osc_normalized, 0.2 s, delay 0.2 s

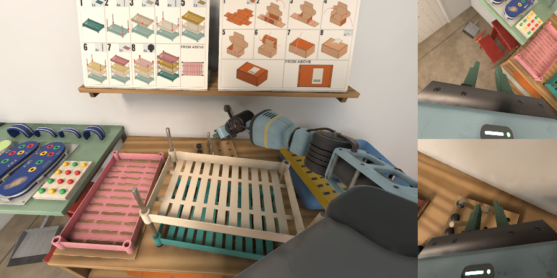R 732 -380 98, 66 13 -74, 19 -98 0, 28. L 368 493 334, 61 5 -79, 8 -100 0, 35. Base. Head -27 40. Camera 161 -39 629, 68 -35 -64, -45 -89 0

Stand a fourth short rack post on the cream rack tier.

[-0.003, -0.002, 0.000, -0.015, -0.003, 0.003, 1.00, 0.000, 0.000, 0.000, 0.000, 0.000, 0.000, 0.36, 0.000, 0.000, 0.000, 0.000, 0.000]
